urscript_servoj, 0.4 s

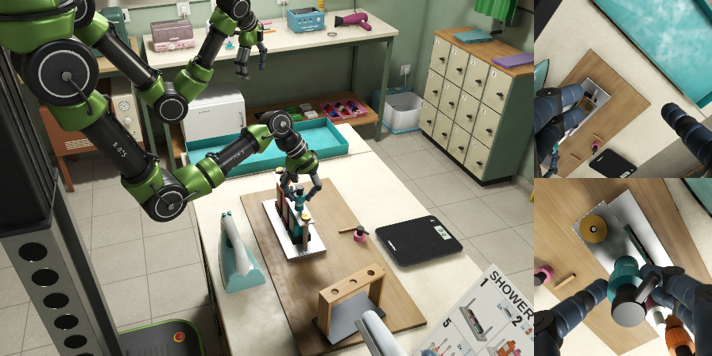R joints -20 15 92 -29 -80 -132, 587 -90 199, 0 1 -100, -87 49 1, 32, tips 0 -20 146, 12 23 147, -12 34 146. L joints 2 26 121 -24 -111 -159, 556 278 434, 0 0 -100, 79 62 0, 69, tips 0 44 146, 12 -43 147, -12 -43 147. Torso joints 832. Base. Camera 236 -1040 1006, 21 78 -59, 96 -28 -3
servoj([-0.3508, 0.2606, 1.6013, -0.5097, -1.3891, -2.3021]) # right
rq_move(191) # right
set_thumb([0.000, -0.020, 0.146]) # right
set_index([0.012, 0.023, 0.147]) # right
set_middle([-0.012, 0.034, 0.146]) # right
servoj([0.0313, 0.4466, 2.1150, -0.4188, -1.9313, -2.7809]) # left
rq_move(114) # left
set_thumb([0.000, 0.044, 0.146]) # left
set_index([0.012, -0.043, 0.147]) # left
set_middle([-0.012, -0.043, 0.147]) # left
set_torso([0.832])
set_base([0.000, 0.000, 0.0000])

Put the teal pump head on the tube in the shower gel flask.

servoj([-0.3520, 0.2541, 1.5770, -0.5136, -1.3620, -2.2849]) # right
rq_move(221) # right
set_thumb([0.000, -0.016, 0.145]) # right
set_index([0.012, 0.017, 0.145]) # right
set_middle([-0.012, 0.033, 0.146]) # right
rq_move(113) # left
set_middle([-0.012, -0.042, 0.146]) # left
set_base([0.000, 0.000, 0.0002])
